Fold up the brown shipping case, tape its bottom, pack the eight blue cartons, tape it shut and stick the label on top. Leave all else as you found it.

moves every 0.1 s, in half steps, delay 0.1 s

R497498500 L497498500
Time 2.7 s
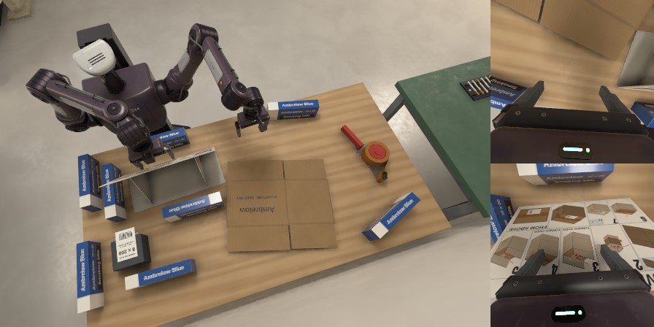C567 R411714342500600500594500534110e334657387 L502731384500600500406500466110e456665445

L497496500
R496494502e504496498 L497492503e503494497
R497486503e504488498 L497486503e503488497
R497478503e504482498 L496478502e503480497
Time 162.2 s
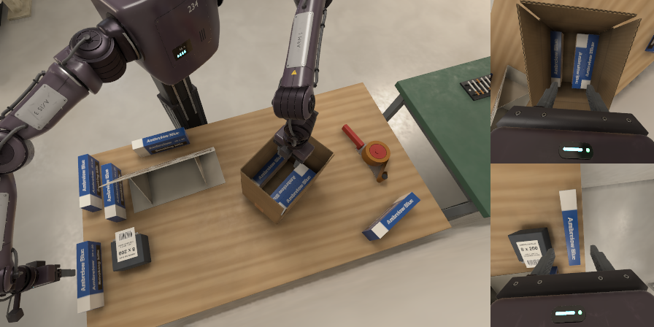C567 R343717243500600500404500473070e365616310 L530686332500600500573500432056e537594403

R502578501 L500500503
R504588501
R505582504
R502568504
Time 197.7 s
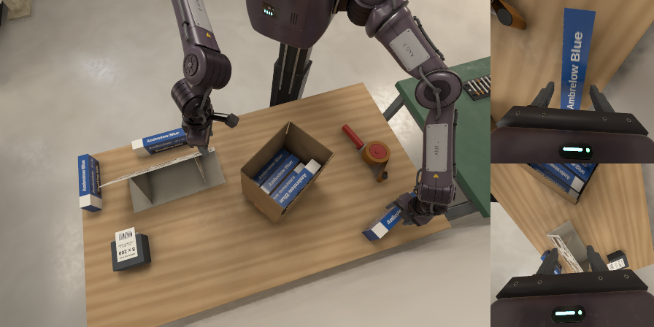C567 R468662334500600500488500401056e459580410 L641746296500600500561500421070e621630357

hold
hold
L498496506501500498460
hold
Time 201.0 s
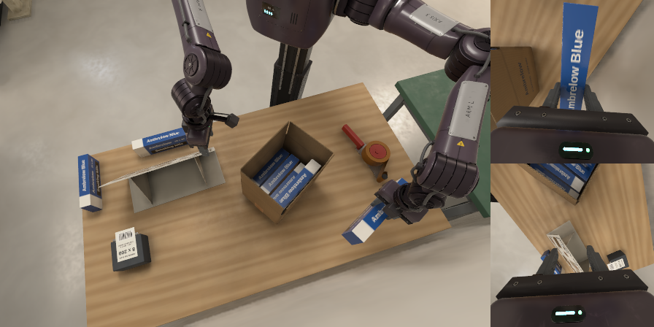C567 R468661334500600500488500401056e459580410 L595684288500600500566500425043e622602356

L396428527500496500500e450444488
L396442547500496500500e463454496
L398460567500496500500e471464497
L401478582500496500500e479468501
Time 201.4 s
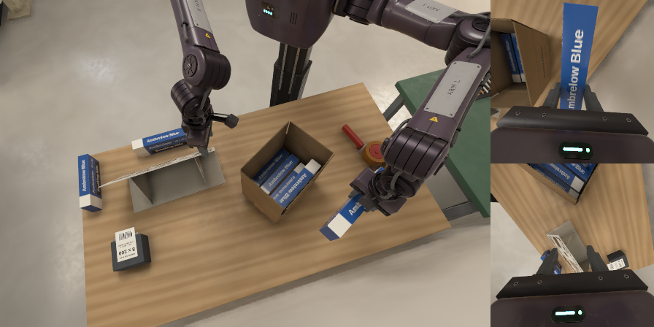C567 R468662333500600500488500401056e459580410 L572669293501600500569500427043e613590354

L406490591e479474501
L408496595502496501500e472470500
L409498594e465476495
L409498594500496500500e459484490
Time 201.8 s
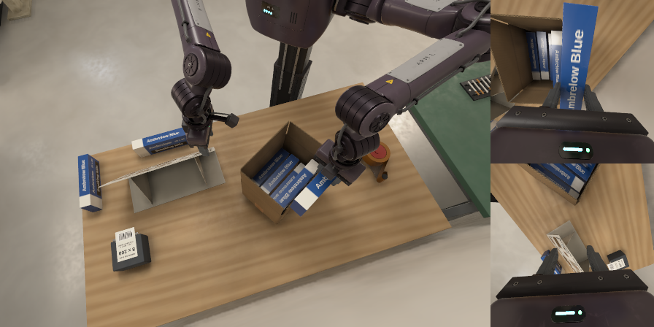C567 R468662334500600500488500401056e459580409 L551666311501600500571500430043e610583355

L416498589e456490488
L434498570502498501500e458486492
L454498548e463480498
L477498525e479486501
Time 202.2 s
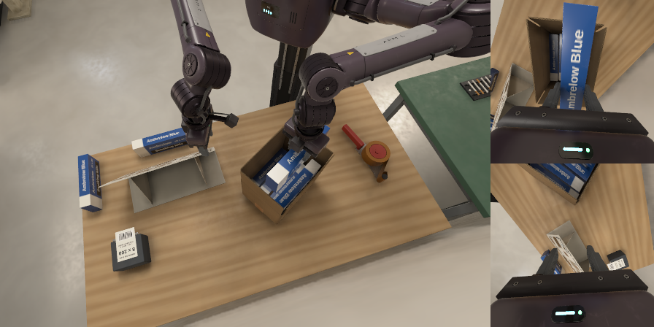C567 R468662334500600500488500401056e459580409 L534667329501600500573500431043e602580353

hold
hold
L500496503
hold
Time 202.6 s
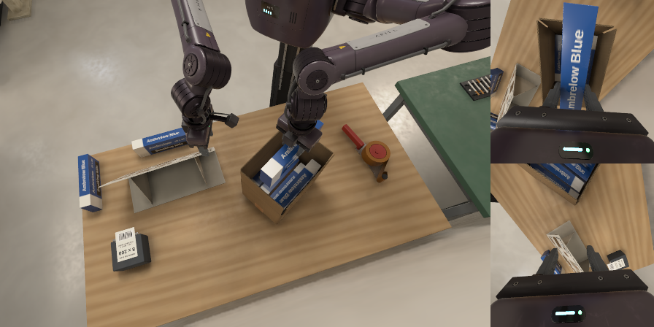C567 R468662334500600500488500401056e459580409 L531667332500600501573500431043e600578354

hold
L497498503
L497498503
hold
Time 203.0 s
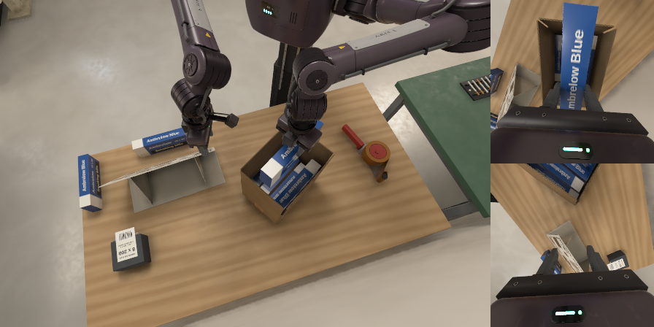C567 R468662334500600500488500401056e459580409 L531667332500600501573500431043e599578354

hold
L498528506
L497562507497500500500
L494586508
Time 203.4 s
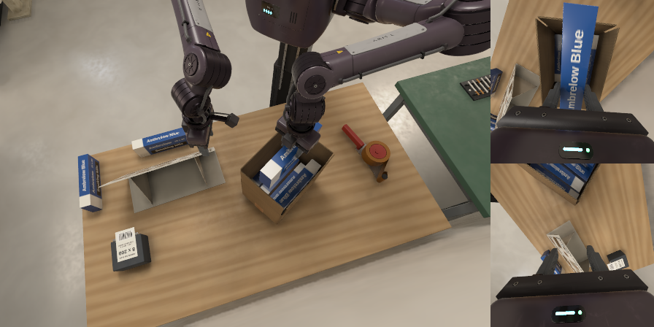C567 R468661334500600500488500401056e459580409 L530671332500600501573500431043e599579353

L492598509
L492602509500498503500e480560474
L491598511503498505500e488564477
L492592514508500509500e493556484
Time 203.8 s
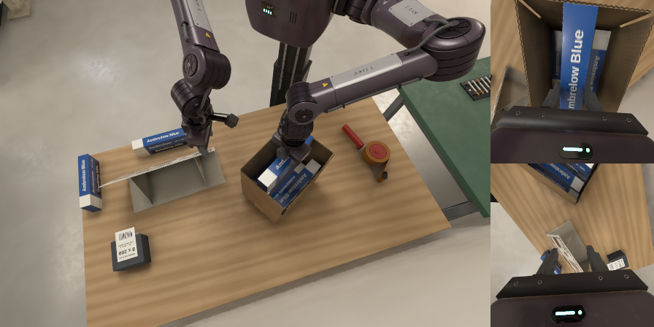C567 R468662333500600500488500401056e459580409 L529693333499600500573501432043e595589348

L492584514510500513500
L489574514512500514500
L487568513512500514500e505566494
L490554510511500512500e504556495
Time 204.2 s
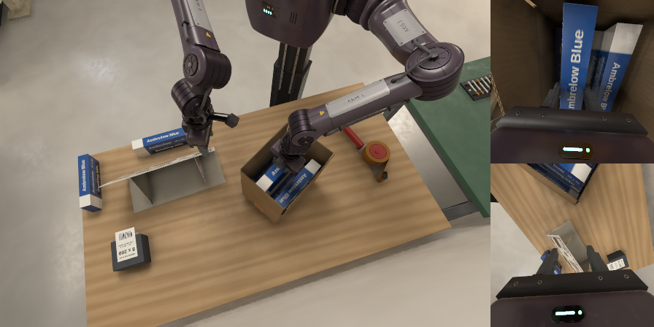C567 R468661334500600500488500401056e459580409 L527712336490599509573513432043e595601345

L492538509507500508500
L491528508503500505500
L493528512503500503513
L495514509
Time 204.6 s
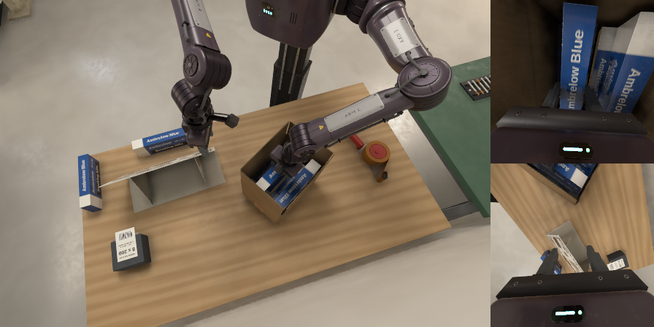C567 R468662333500600500488500401056e459580409 L525722337485598514572521433043e596610345

hold
L500496503499500502500
hold
hold
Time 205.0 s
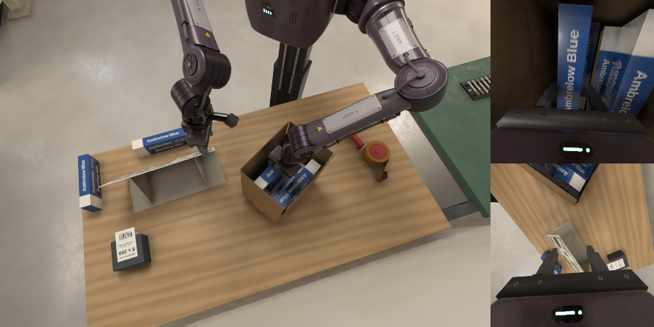C567 R468661334500600500488500401056e459580409 L524723338484598514571522433056e595612344

hold
L499500502
hold
hold
hold
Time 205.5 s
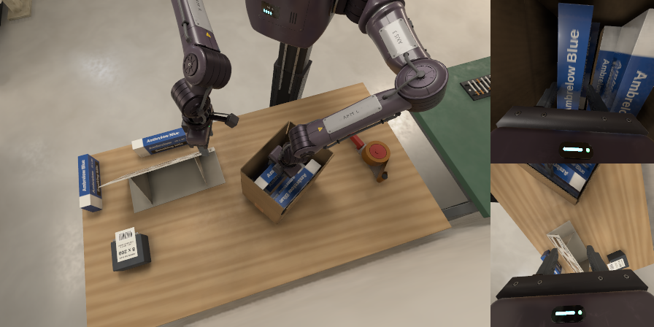C567 R468662334500600500488500401056e459580409 L524723337484598514571522433056e595612344

hold
hold
L503498503
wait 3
R482512516500518500514 L503472500497500497500
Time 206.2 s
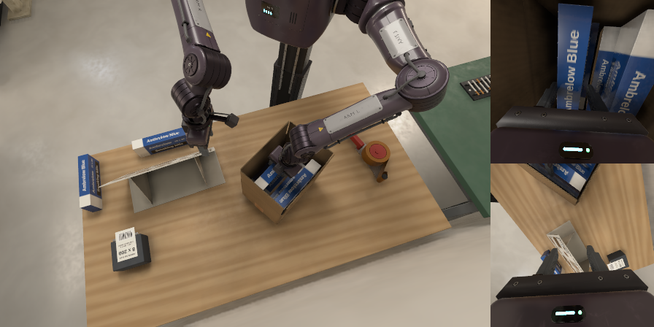C567 R468662334500600500488500401056e459580409 L525723337484598514572522433056e595612345

R462526531500538500500 L508444496495500493500
R441542548500560500500 L510420490489500488500
R425552558498576499500 L514406488484500482500
R416560563498588499500 L517394488482500481500e492436507
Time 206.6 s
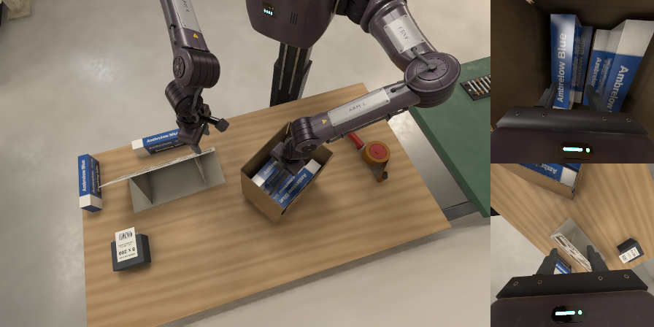C567 R461667339500600500462500407063e449582413 L527713336488599510572515433056e597606345

R412564565500594500500 L518392487485500483500
R412566565500594500500 L517410488493500489500
R412566565500596500500 L515434491498500496500
R412566565500596500500 L510464498
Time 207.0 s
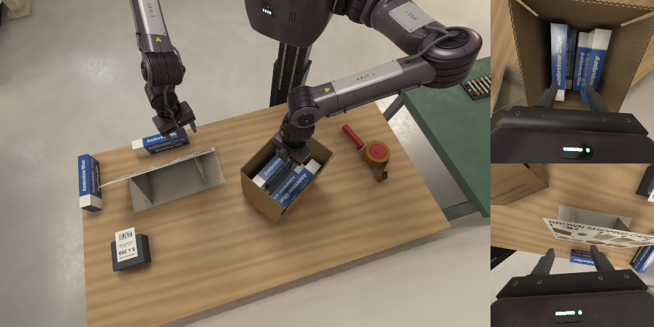C567 R441681352500600500412500453070e430592424 L530691332499600499573500432056e598594347

R412566565500596500500
R412566565500596500500
R410566567500596500500 L499500502
R412566565500596500500e474538546
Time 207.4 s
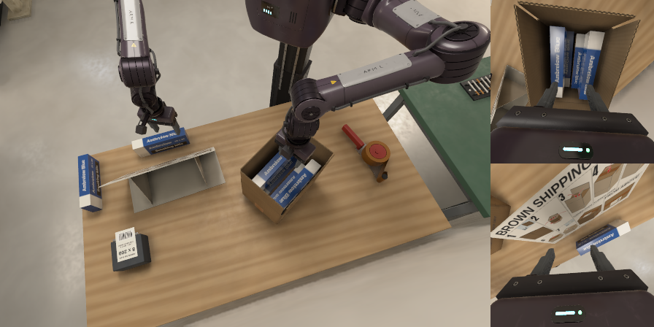C567 R422696366500600500403500525070e418603437 L531687332500600499573500432056e600592348

R413564563500594500500 Le491498498
R421558560499586502500
R431550550499576502500
R450538540502558501500
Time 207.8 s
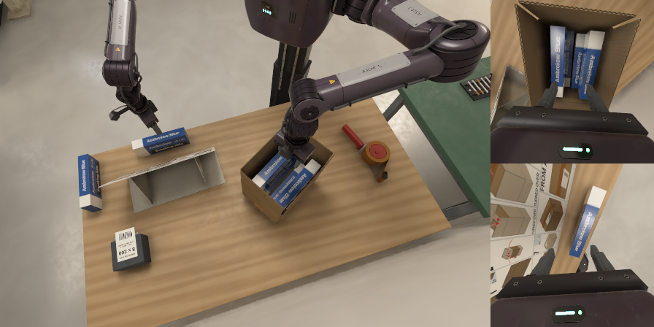C567 R402710379500600499442501582070e412610447 L531686332500600499573500432056e599592348

R467522525502538501500
R484510513500518500500
hold
hold
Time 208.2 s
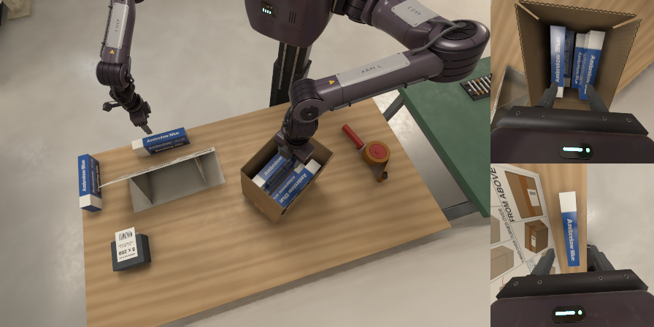C567 R394717385500600500471500596070e411615450 L531687332500600499573500432056e599592348

hold
hold
hold
R504498501 L503498500
R506498499
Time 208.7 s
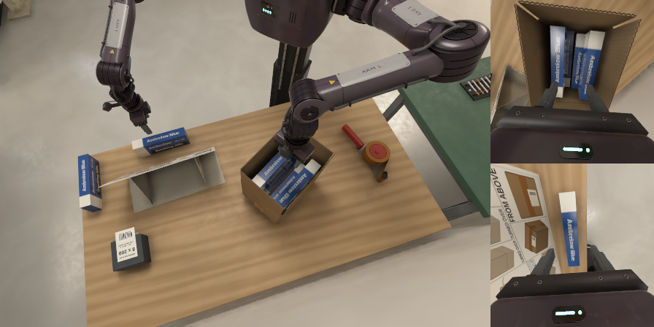C567 R394717385500600500471500596070e411615451 L531687332500600499573500432056e599592348

L504500501
hold
hold
hold
R502528501
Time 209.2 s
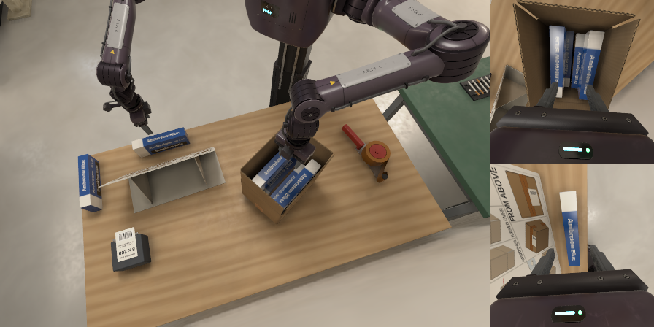C567 R394717385500600500471500596070e411615450 L531687331500600499573500432056e600592348

R502560501
R503582503
R503588500499500502500
R502582501
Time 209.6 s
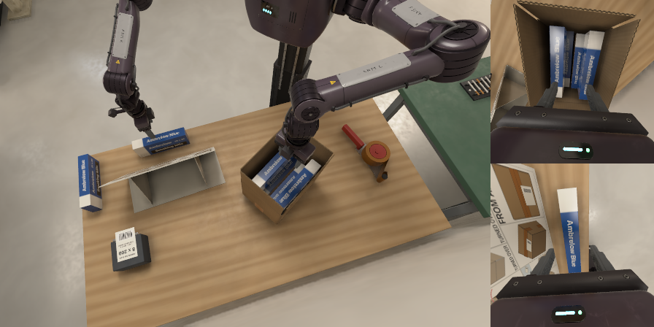C567 R394728385501600500471500596070e413621447 L531687331500600499573500432056e600592348

R502568501
R503556503
R503544503
R502524501
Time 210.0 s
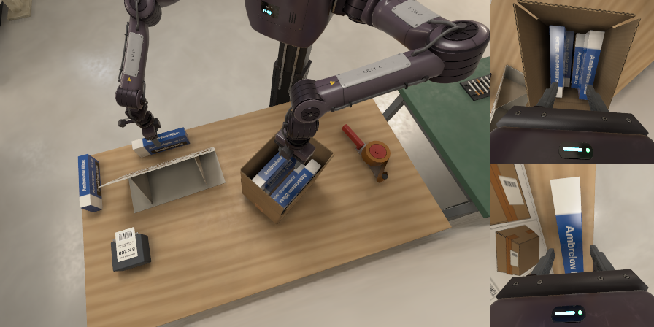C567 R394745385500600500471500596070e417631441 L531687331500600499573500432056e600592348

hold
hold
R502498504500500500460
hold
hold
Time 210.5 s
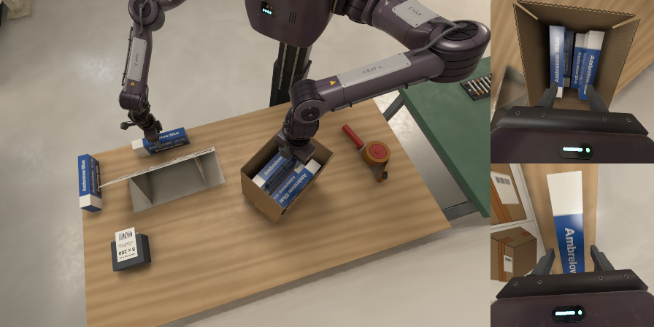C567 R394748385500600500471500596070e419633440 L531687331500600499573500432056e600592348

hold
hold
hold
hold
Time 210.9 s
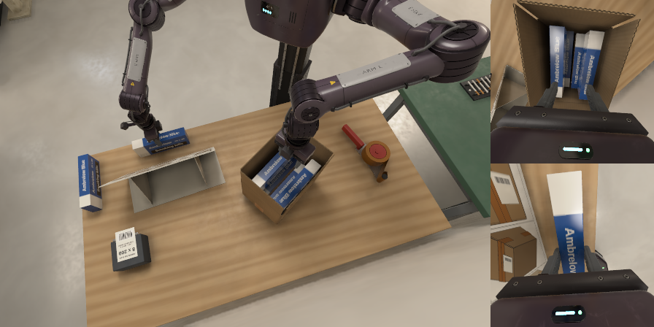C567 R394748385500600500470500596043e419633440 L531687331500600499573500432056e600592348

hold
R502466504 L502470504
R505432504 L502438504
R520406504 L502412504e499448517
R545398508 L503404505e493432525
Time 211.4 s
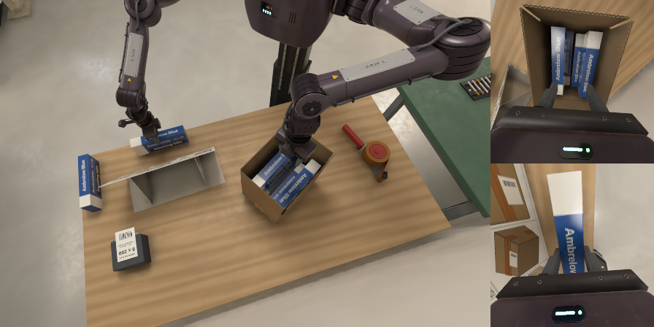C567 R394742385500600500471500596043e416629443 L531680331500600499573500432056e601589349

R576406510500498500500 L505418504e491440524
R602422513500496500500 L503444503e490464515
R614430512 L503470500
R618432510501496498500e497474500
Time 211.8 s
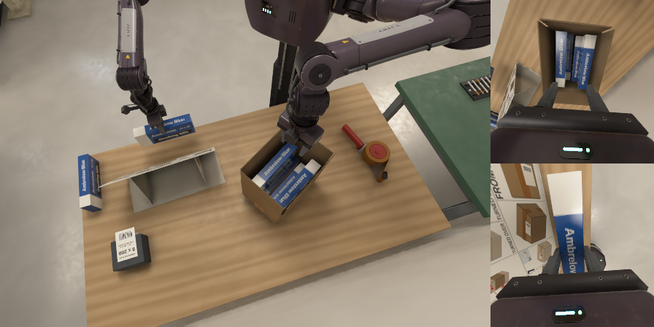C567 R409722387499600499469500595043e411618453 L531663332500600499573500432056e601577355

R619434509501496498500
R619434509500496500500
R618430497e514456454 Le494498498
R613428481501496498500e528424427
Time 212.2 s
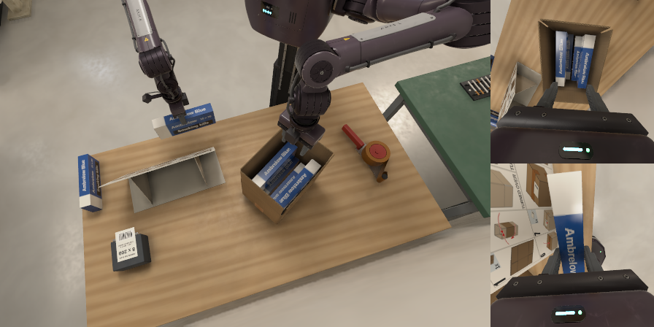C567 R435708389499600499467500594043e410613454 L531662331500600499573500432056e601577355

R604426458501496498500e545414413
R593428439500496500500e557424410 L503500500
R582430420500496500500e570430410
R571430408e575444417
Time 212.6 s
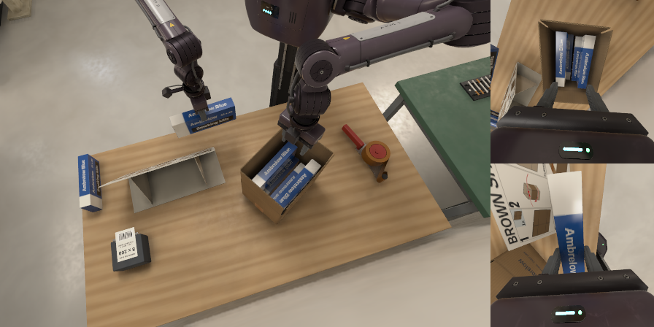C567 R457692380499600500464500593043e418596437 L532662332500600499573500432056e601577355

R565432406500496500500e577462423
R564434408e589456431
R562434411498496499500e597458437
R558438416e596472444
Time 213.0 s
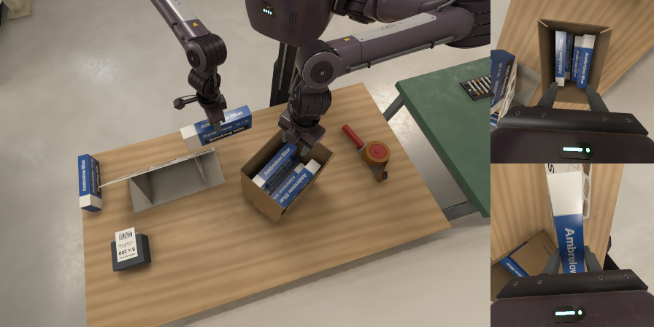C567 R472678359500600501462499592043e436585420 L532662331500600499573500432056e601577355

R546452434497498500500e582482458
R529466457e564482475
R512480482
hold
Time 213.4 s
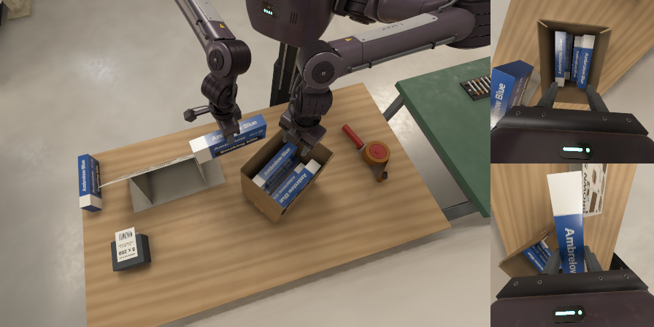C567 R482668344499600500460500592043e454579412 L532662331500600499573500432056e601577355

hold
hold
R500498503
hold
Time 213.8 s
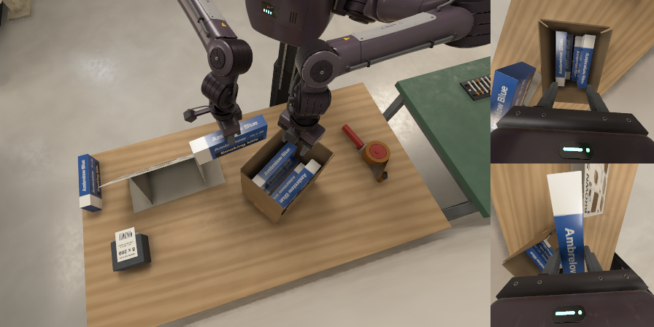C567 R482667343500600500460500592043e454579412 L531662332500600499573500432056e601577355

B500500504
B500499516
B499498532
B499497546
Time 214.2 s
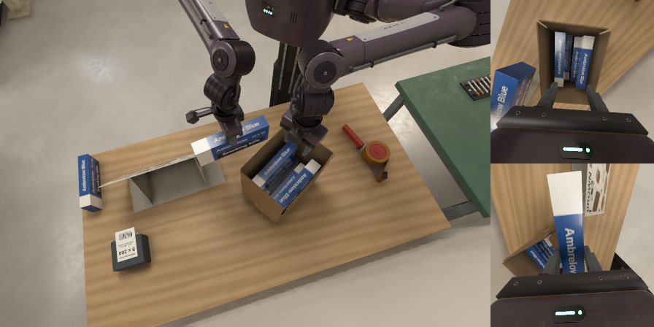C567 R485667342500600500459500591043e455579410 L534662331500600499575500433056e603577356

B499497558
B498497565
B498497567
B499497564
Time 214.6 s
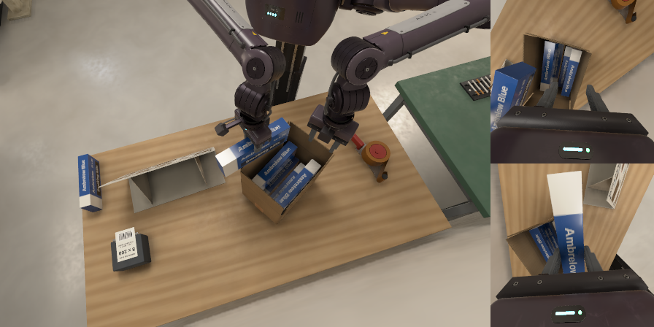C567 R504667335500600500444500583043e464579398 L555662333500600499585500447056e619577369

B499497558
B499497547
B499498532
B500499515
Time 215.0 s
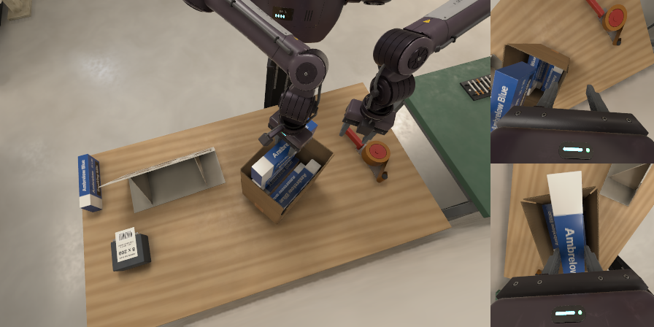C567 R527667332499600499430500572043e476579386 L577662339500600499593500462056e633577386

hold
hold
hold
hold
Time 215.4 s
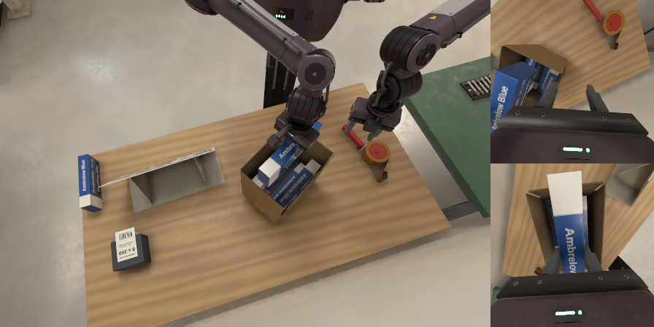C567 R529667332500600499428500570043e477579385 L579662340500600499594500465056e634577388

hold
R506494505500498500500
R510494503501496498500
R507496503
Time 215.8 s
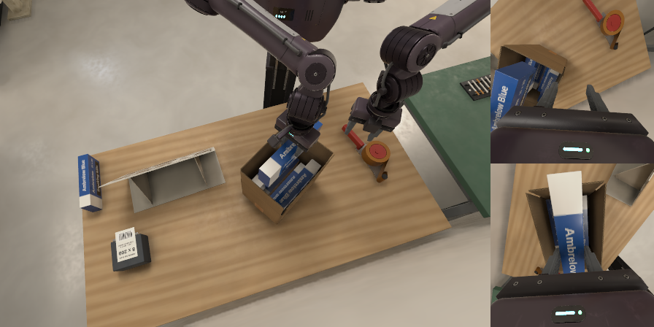C567 R530667332500600500428500569043e478579385 L580662340500600499594500465056e635577388

hold
hold
R496496505
hold
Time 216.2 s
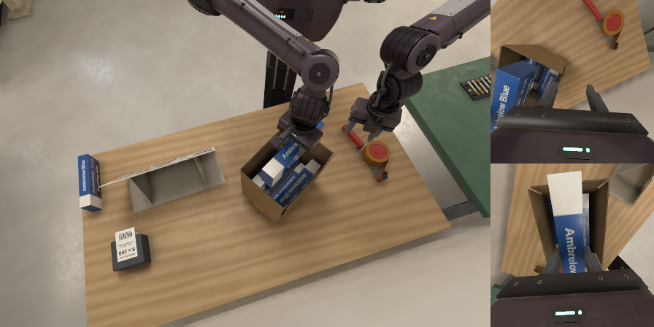C567 R531667332500600500427500569043e479579385 L579662340500600499594500465056e635577388

hold
R496496505
hold
R495498503
hold
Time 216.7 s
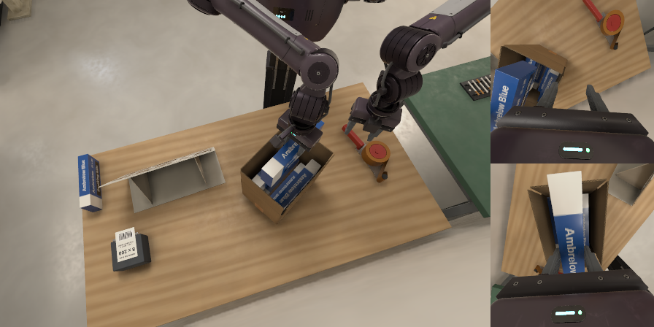C567 R531666332500600500427500569043e479579385 L580662340500600499594500465056e635577388

R496498505
hold
R499508504
R497534503
